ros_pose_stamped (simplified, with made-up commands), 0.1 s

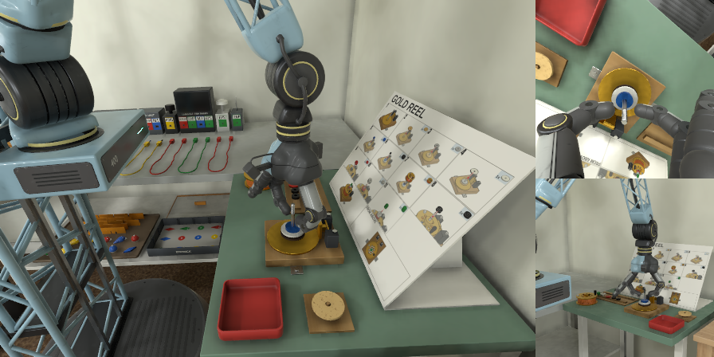R 541 -179 71, 0 0 -100, -40 92 0, 29, tips 0 -28 158, 30 122 159, 0 25 160, -30 125 157. Camera 444 -643 420, 9 88 -47, 99 -12 -4
pose: {position: {x: 0.5412, y: -0.1786, z: 0.0706}, orientation: {x: -0.205, y: 0.979, z: -0.002, w: 0.000}}
gripper: {position: 0.0293}
thumb: {thumb_x: 0.0000, thumb_y: -0.0276, thumb_z: 0.1578}
index: {index_x: 0.0303, index_y: 0.1219, index_z: 0.1595}
middle: {middle_x: 0.0000, middle_y: 0.0250, middle_z: 0.1604}
ring: {ring_x: -0.0303, ring_y: 0.1246, ring_z: 0.1571}

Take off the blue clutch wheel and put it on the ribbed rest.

pose: {position: {x: 0.5404, y: -0.1782, z: 0.0535}, orientation: {x: -0.206, y: 0.978, z: -0.005, w: 0.001}}
gripper: {position: 0.0291}
thumb: {thumb_x: 0.0000, thumb_y: -0.0274, thumb_z: 0.1578}
index: {index_x: 0.0303, index_y: 0.1257, index_z: 0.1558}
middle: {middle_x: 0.0000, middle_y: 0.0251, middle_z: 0.1603}
ring: {ring_x: -0.0303, ring_y: 0.1237, ring_z: 0.1577}
